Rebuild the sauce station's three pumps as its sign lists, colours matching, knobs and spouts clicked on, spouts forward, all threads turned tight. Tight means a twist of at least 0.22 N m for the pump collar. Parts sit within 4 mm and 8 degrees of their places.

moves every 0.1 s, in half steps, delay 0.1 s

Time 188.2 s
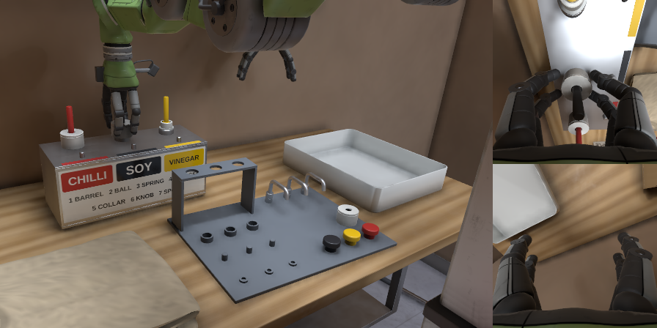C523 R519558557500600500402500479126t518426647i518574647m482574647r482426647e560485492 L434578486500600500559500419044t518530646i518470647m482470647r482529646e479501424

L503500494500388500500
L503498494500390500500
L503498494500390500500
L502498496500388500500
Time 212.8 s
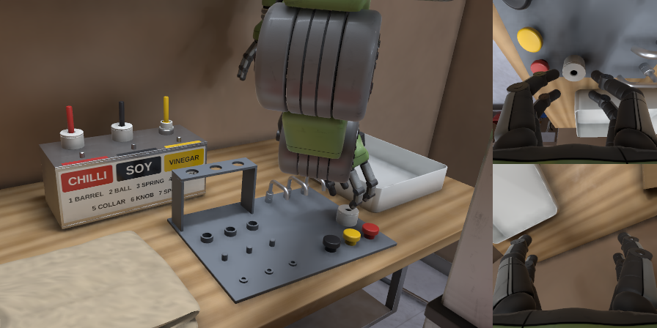C523 R519558557500600500402500479126t518426647i518574647m482574647r482426647e560485492 L564602465524596515449500586047t518532646i518468646m482468646r482532646e527544381

hold
L499498499
hold
hold
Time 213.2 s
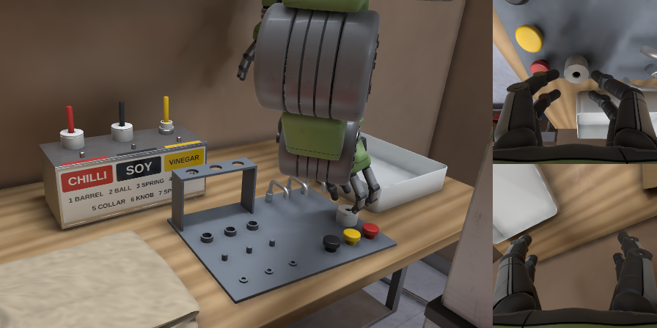C523 R519558557500600500402500479126t518426647i518574647m482574647r482426647e560485492 L565605464525596515448500586047t518532646i518468646m482468646r482532646e527544381

L499498499
L497500500
hold
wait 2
L500510497
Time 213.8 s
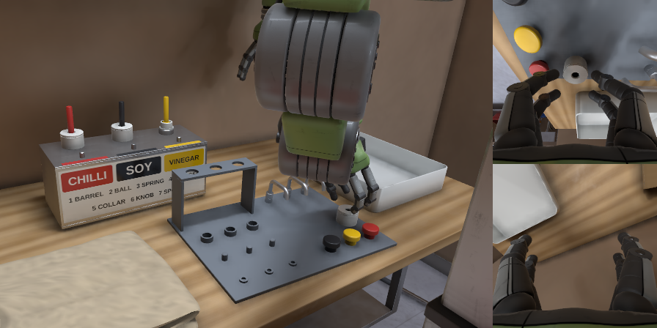C523 R519558557500600500402500479126t518426647i518574647m482574647r482426647e560485492 L565605465525596515448500586047t518532646i518468646m482468646r482532646e527545381

L500522497
L500530497
L500532497t500498500i500502500m500502500r500498500
L500530497t500492500i500508500m500508500r500493500
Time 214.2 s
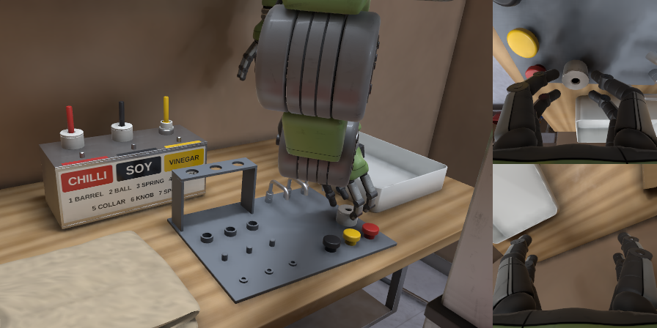C523 R519558557500600500402500479126t518426647i518574647m482574647r482426647e560485492 L565609465525596515448500586047t518532646i518468646m482468646r482532646e527545381

L500526497t500489500i500512500m500511500r500489500
L500514497t500489500i500511500m500511500r500489500
Lt500498499i500504499m500504499r500497499
Lt500491497i500514495m500515495r500487496
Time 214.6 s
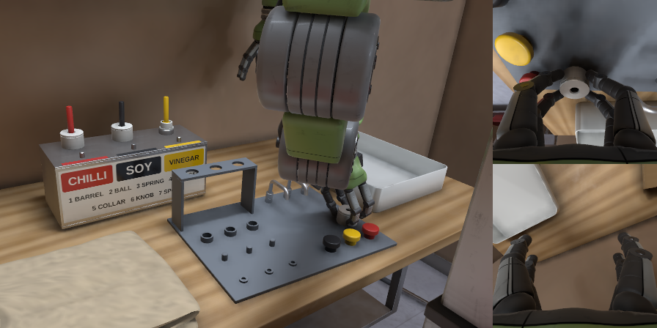C523 R519558557500600500402500479126t518426647i518574647m482574647r482426647e560485492 L565614465525596515448500586031t518523647i518476647m482476647r482524646e527546382

Lt500483493i500526489m500526489r500475490
Lt500479491i500530486m500530486r500470487
Li500529487m500528487
Lm500528488
hold
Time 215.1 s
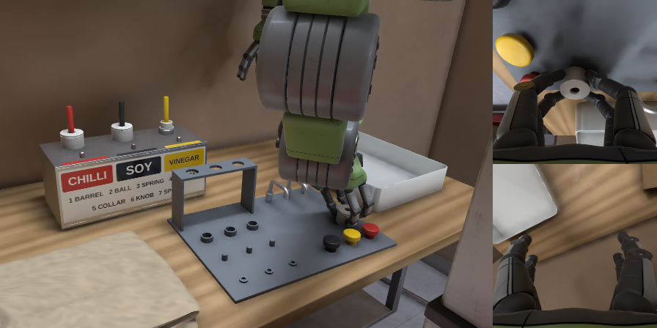C523 R519558557500600500402500479126t518426647i518574647m482574647r482426647e560485492 L565614465525596515448500586027t519522645i518479645m482479645r482522645e527546381

L499496499501498499500t499481492
L499476499
L496450501500496500500
L480436505500492500500
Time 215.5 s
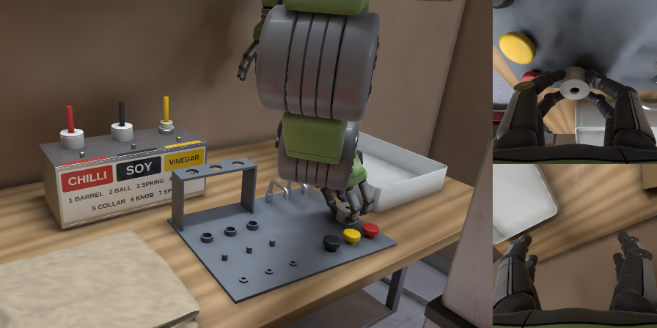C523 R519558557500600500402500479126t518426647i518574647m482574647r482426647e560485492 L565611465525595516447500585027t519522645i518479646m482478645r482522645e527546381

L458436511500486500500
L438434518500480500500
L424432523500476500500
L415434528500474500500
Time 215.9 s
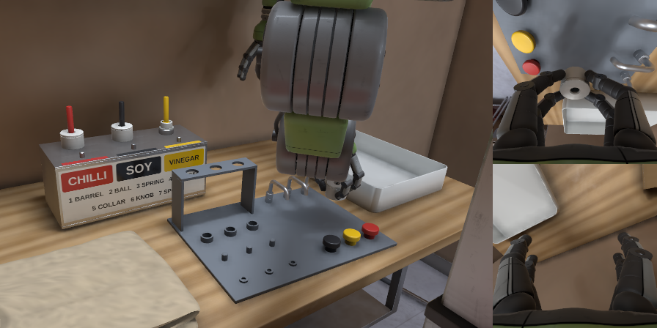C523 R519558557500600500402500479126t518426647i518574647m482574647r482426647e560485492 L555598468524595519438500578027t519522645i518479646m482478645r482522645e525543380

L412438528499472501500
L409440528499470501500
L409442528500470500500
L408444529501470501500
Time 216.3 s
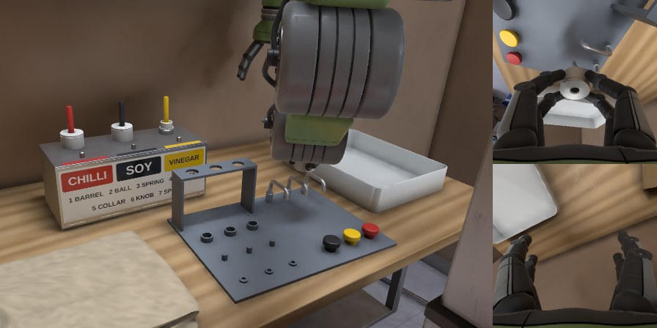C523 R519558557500600500402500479126t518426647i518574647m482574647r482426647e560485492 L536585474520595522423501564027t519522645i518479646m482478645r482522645e523539383

L408444529500468503500
L408446529499468501500
L408448529500468500500
L405450529501468501500
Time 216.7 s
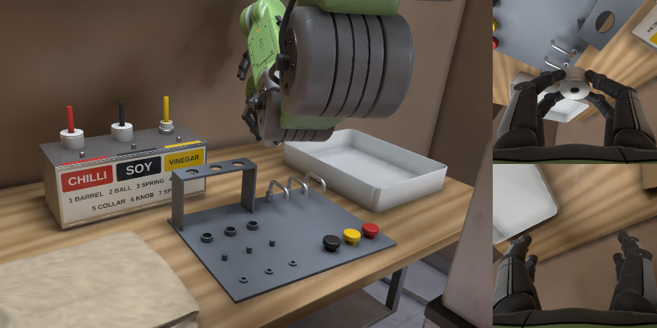C523 R519558557500600500402500479126t518426647i518574647m482574647r482426647e560485492 L517574481514596526411501545027t519522645i518479646m482478645r482522645e519535390

L405452529500468503500
L406450531501468501500
L405452529500468500500
L404456531500470500500
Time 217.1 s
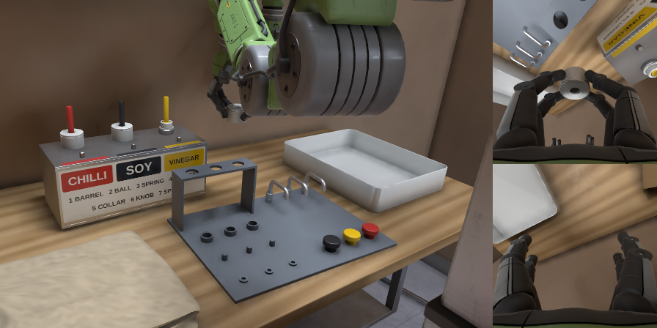C523 R519558557500600500402500479126t518426647i518574647m482574647r482426647e560485492 L497564488508595529403501524027t519522645i518479646m482478645r482522645e513528398

L402458532501470501500
L402460532500470503500
L401462530500472503500
L404470531501474501500
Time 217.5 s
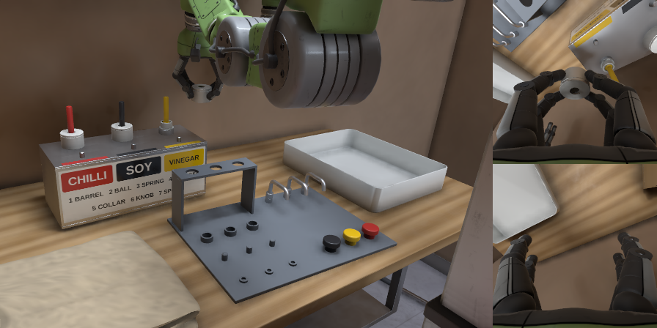C523 R519558557500600500402500479126t518426647i518574647m482574647r482426647e560485492 L476555495501596529400501502027t519522645i518479646m482478645r482522645e505521408

L409482528501478501500
L432498521501482501500
L457512512501488501500
L481514503501494501500
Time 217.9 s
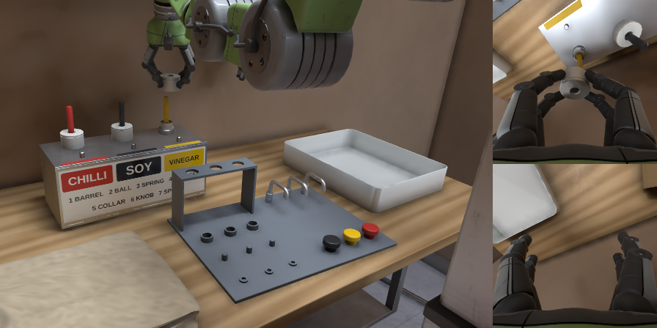C523 R519558558500600500402500479126t518426647i518574647m482574647r482426647e560485492 L460553501498596529401501489027t519522645i518479646m482478645r482522645e496513416

L494504500e495510507
hold
hold
hold
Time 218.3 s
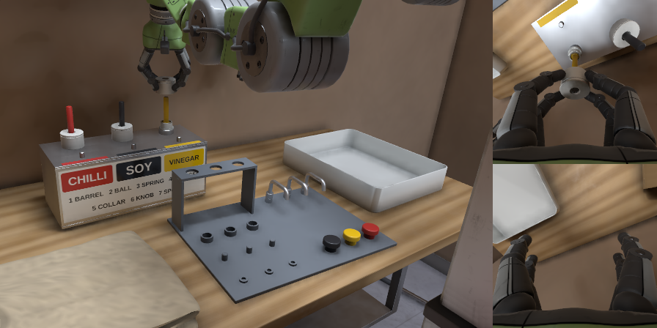C523 R519558557500600500402500479126t518426647i518574647m482574647r482426647e560486491 L457555501496596529401500486027t519522645i518479646m482478645r482522645e494515417

hold
L503500497
hold
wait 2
L502518496496500498500
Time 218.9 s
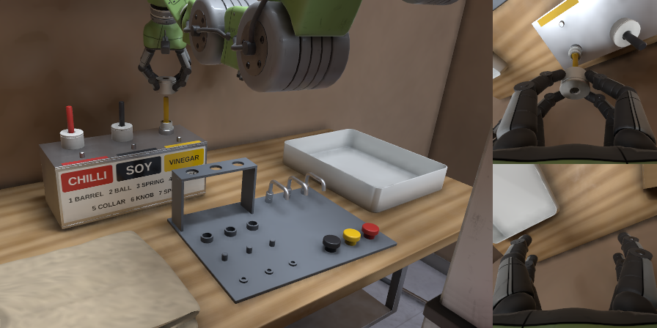C523 R519558557500600500402500479126t518426647i518574647m482574647r482426647e560486492 L457555502496596529401500486027t519522645i518479646m482478645r482522645e495515417

L502536496493500498500
L500544497
L501540499
L500540497
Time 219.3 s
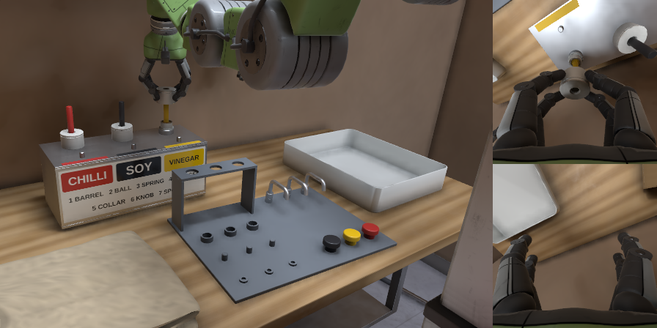C523 R519558557500600500402500479126t518426647i518574647m482574647r482426647e560486492 L457562502497597526401501486027t519522645i518479646m482478645r482522645e494516418

L502536496
L502538496
L500538497
L501534499
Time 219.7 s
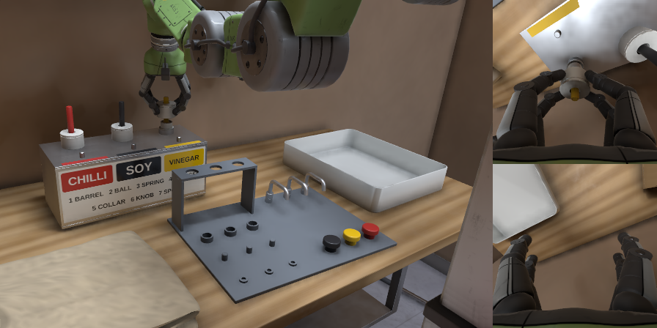C523 R519558557500600500402500479126t518426647i518574647m482574647r482426647e560486492 L457569501497597526401501486027t519522645i518479646m482478645r482522645e495520417

L500526497
L502522496
L502520496
L502512496
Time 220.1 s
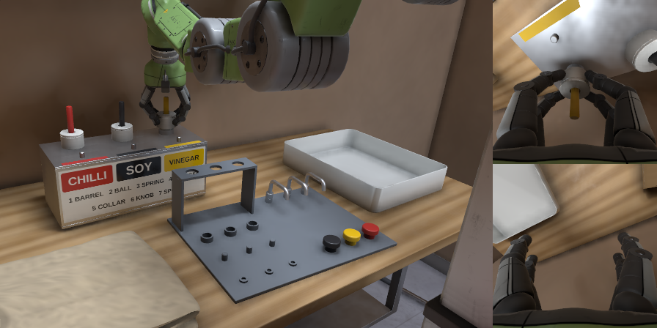C523 R519558558500600500402500479126t518426647i518574647m482574647r482426647e560486492 L457576501497597526401501486027t519522645i518479646m482478645r482522645e495522416

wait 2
L501498499t500490497i501515495m501515495r501485495
Lt500499500i500501500m500501500r500499500
Lt500501500i500499500m500499500r500501500
L501498499497500500500t500501500i500499500m500499500r500501500
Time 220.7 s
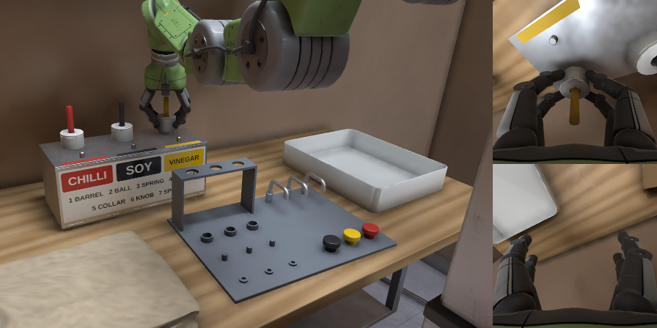C523 R519558557500600500402500479126t518426647i518574647m482574647r482426647e560486492 L457577501497597526401500486030t519523646i518477646m482477646r482524646e495523416

L501500501485500498500t500502500i500499500m500499500r500501500
L500500503472500496500t500502500i500498500m500498500r500502500
L501500504466500495500t500506500i500493500m500494500r500505500
L501498504468500497500t499506500i500492500r500506500
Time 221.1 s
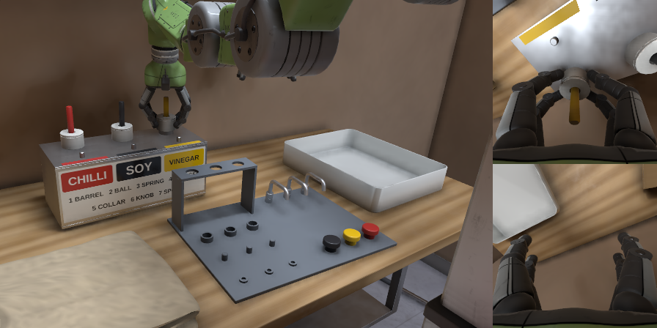C523 R519558557500600500402500479126t518426647i518574647m482574647r482426647e560486492 L457578502499599513401501486034t519525646i518475646m482475646r482526646e493517422

L503496500479500498500m500495501r500504501
Lt500502501i500498501
hold
Li500501500
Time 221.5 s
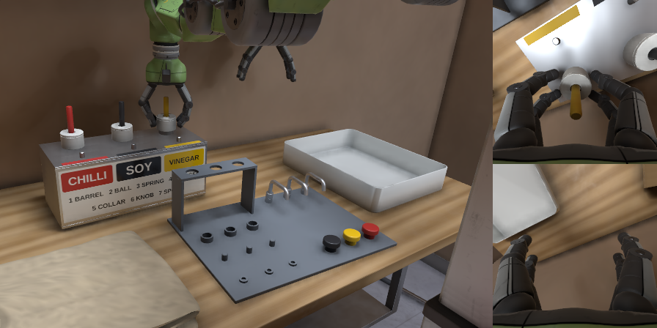C523 R519559558500600500402500479126t518426647i518574647m482574647r482426647e560486491 L457578502500600500401500486047t518531646i518468646m482470647r482531646e490506432

hold
hold
L500498497
L500496494
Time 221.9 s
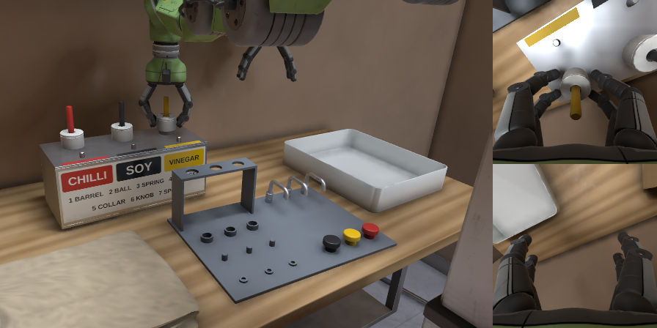C523 R519558557500600500402500479126t518426647i518574647m482574647r482426647e560486491 L457578502500600500401500486046t519531647i518469646m482469647r482531647e490506432

L500496494
hold
hold
hold
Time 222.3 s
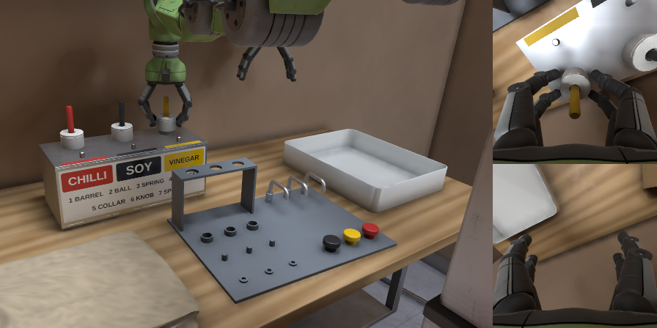C523 R519558558500600500402500479126t518426647i518574647m482574647r482426647e560486492 L457577502500600500401500486046t519531647i518469646m482469647r482531647e490506432

L502498496500456500500t500497499i500503499m500504499r500497499e500498503
L502498496500412500500t500493498i500508498m500509498r500491498e500498503
L502498496500392500500t500498500i500502500m500503500r500497500
L502498496500390500500t500501501i500498501m500498501r500502501
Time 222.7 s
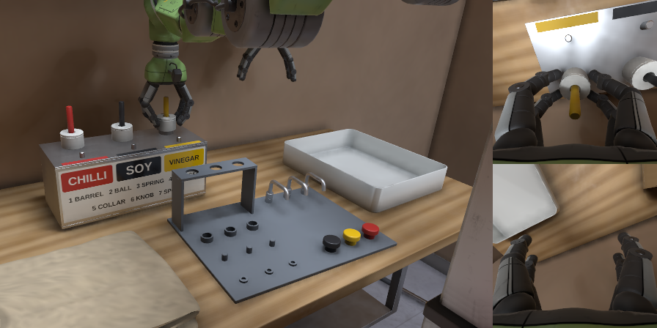C523 R519558558500600500402500479126t518426647i518574647m482574647r482426647e560486492 L457577502500600500414500449037t519527646i518474645m482474646r482526645e490507431

L503498494500390500500
L503498494500390500500
L502496496500390500500
L502498496500390500500
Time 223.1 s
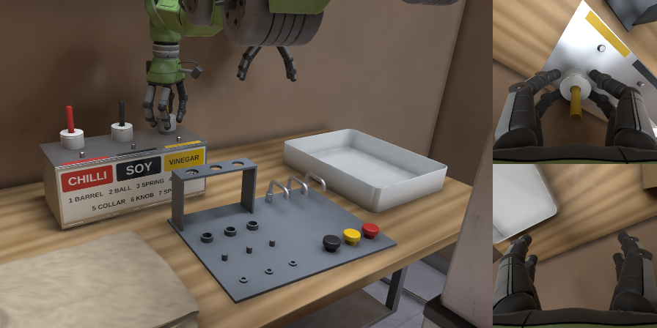C523 R519558558500600500402500479126t518426647i518574647m482574647r482426647e560486492 L457578502500600500476500403042t519529647i518471646m482471647r482529647e490503432

L500498494500390500500
L502498496500390500500
L502496496500390500500
L503498494500390500500
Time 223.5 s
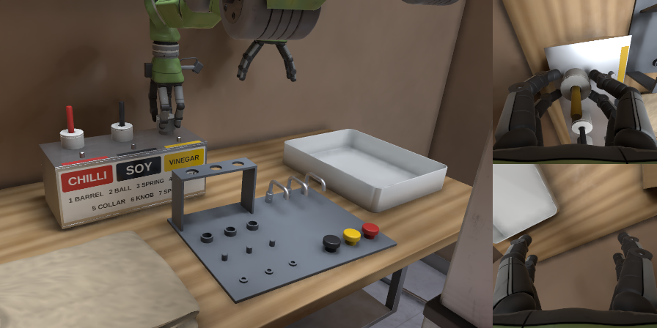C523 R519558558500600500402500479126t518426647i518574647m482574647r482426647e560486492 L457577502500600500552500415043t519529647i518471646m482471647r482529647e490498433

L502498493501390501500
L500498494501390501500
L502498496500390500500
L502498496500390500500
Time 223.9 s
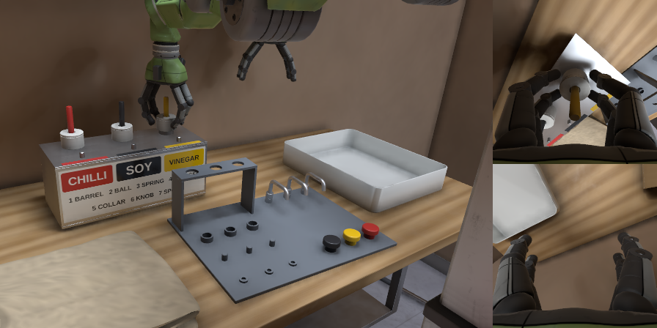C523 R519558558500600500402500479126t518426647i518574647m482574647r482426647e560486492 L457578502500600500597500477043t519529647i518471646m482471647r482529647e490498433

L502498496500390500500
L503498494500390500500t500497500i500502500m500503500r500497500
L503496494500390500500t500491500i500508500m500509500r500491500
L502498493501398501500t500497500i500502500m500502500r500498500
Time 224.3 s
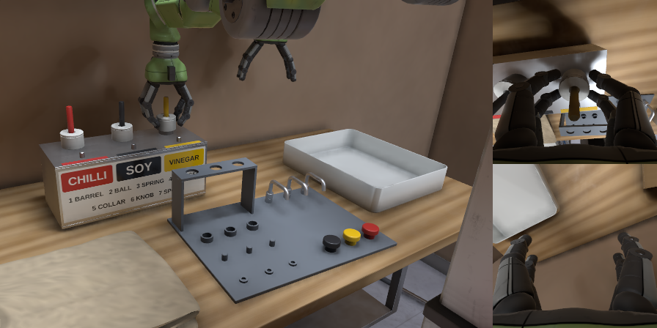C523 R519558558500600500402500479126t518426647i518574647m482574647r482426647e560486492 L457578502500600500584500554040t519527647i518471646m482472647r482528647e490498433

L500498494501434501500t500495498i500507498m500507498r500493498
Lt500494497i500510497m500511496r500490496
L502496496500496500500t500491497i500512497m500514496r500487496
Lr500489497
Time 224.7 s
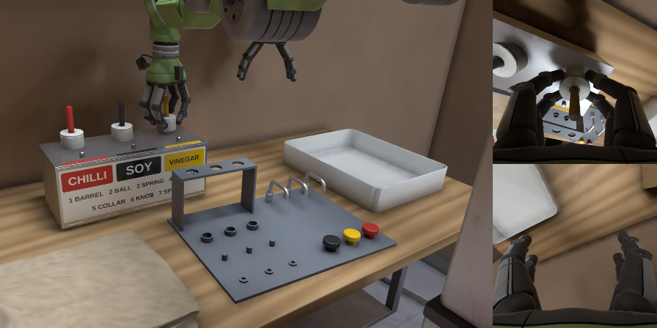C523 R519558557500600500402500479126t518426647i518574647m482574647r482426647e560486491 L457578502500600500558500582030t519523646i518477645m482476646r482523646e490498433

Lt499494499i500507499m500509498r500491498
hold
Re499498501 L502496496500508500500i500508498m500510497e497510503
L502498496500546500500r500492498
L502500496500588500500
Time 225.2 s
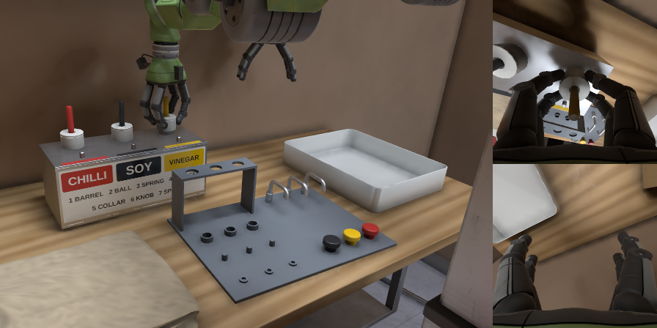C523 R519558558500600500402500479126t518426647i518574647m482574647r482426647e560486491 L457578502500600500559500581029t518522646i518477646m482477646r482522646e490499433

L502500496501610499500
L502500496501616499500t500493498i500510497m500512497r500489497
L502500496500616500500t500492497i500512496m500514496r500488496
L502500496500616500500r500487496
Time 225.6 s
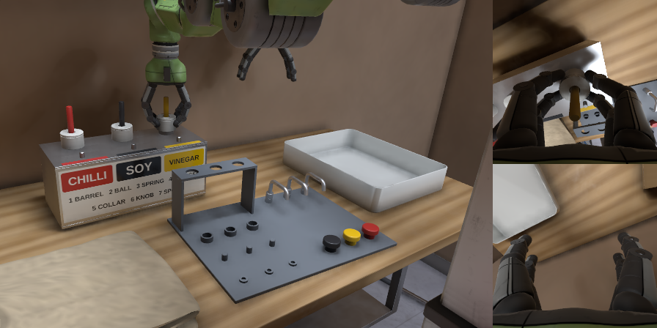C523 R519558557500600500402500479126t518426647i518574647m482574647r482426647e560485492 L457578502500600500599500512028t518522646i518478646m482477646r482522646e490503432

L502500496500616500500
L502500496500616500500
L502500496500618500500i500511497
L502500496500616500500
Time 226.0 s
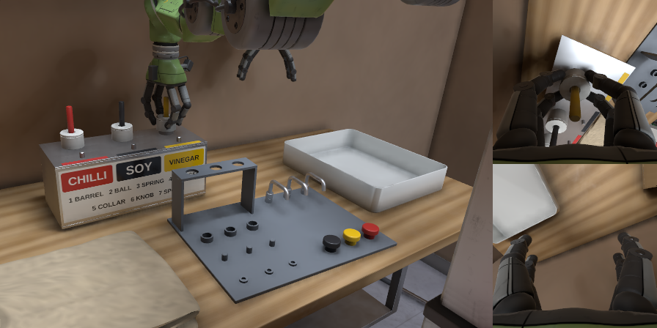C523 R519558557500600500402500479126t518426647i518574647m482574647r482426647e560485492 L457578502500600500576500435028t519522646i518478645m482478646r482522646e490506432

L502500496500616500500
L502500496500616500500
L502500496500616500500
L502500496500616500500
